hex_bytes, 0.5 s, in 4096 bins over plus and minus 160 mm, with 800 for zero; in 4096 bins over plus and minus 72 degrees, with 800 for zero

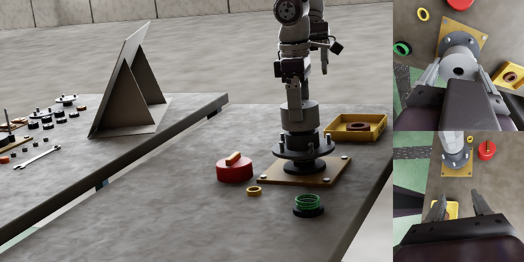R 247 330 1631, -17 77 -62, -96 0 26, 60. L 183 373 1406, 0 100 0, 31 0 95, 83. Base. Camera 520, -3 27 96, 99 12 0

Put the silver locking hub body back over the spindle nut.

8017FC7FF8008008005D87FC8048EF8008008003D3800800800
